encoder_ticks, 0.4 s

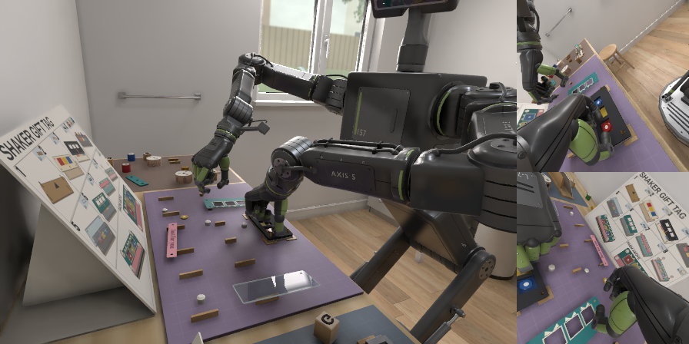R joints 110 44 -124 114 -118 41 -124, 488 -127 57, 1 -1 -100, 87 49 0, 15, tips 17 25 106, 17 69 108, 6 43 74, -10 40 66, -21 39 59. L joints 80 39 -93 108 96 -50 -28, 402 33 16, 1 0 -100, 1 100 0, 13, tips 18 -27 107, 17 -67 108, 7 -44 73, -10 -40 65, -22 -40 56. Torso joints 336. Base. Camera 683 567 345, -40 -86 -31, -91 40 5
3302,2543,641,3347,711,2509,639,15,17,25,106,17,69,108,6,43,74,-10,40,66,-21,39,59,2957,2491,992,3273,3137,1484,1729,13,18,-27,107,17,-67,108,7,-44,73,-10,-40,65,-22,-40,56,336,0,0,2048

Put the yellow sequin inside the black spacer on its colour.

3246,2440,649,3155,803,2447,537,15,17,25,106,17,69,108,6,43,74,-10,40,66,-21,39,58,2992,2515,997,3277,3180,1451,1703,14,18,-26,108,17,-67,108,6,-44,74,-10,-40,66,-21,-40,58,336,0,0,2048
